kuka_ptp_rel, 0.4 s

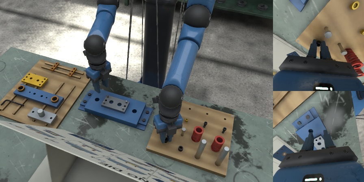R joints -9 4 94 0 -98 -52, 461 -158 66, 0 0 -100, -87 49 0, 35. L joints -8 32 45 -3 -72 37, 620 150 20, 9 4 -100, -47 88 -1, 17. Torso joints 845. Base. Camera 1111 138 842, -64 -14 -75, -22 98 1

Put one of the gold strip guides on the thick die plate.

R: PTP_REL {A1 5.84, A2 -4.47, A3 4.30, A4 -0.19, A5 0.30, A6 9.81}
L: PTP_REL {A1 -0.04, A2 -0.02, A3 0.06, A4 -0.02, A5 -0.03, A6 0.04}
L: GRIP(0.0)
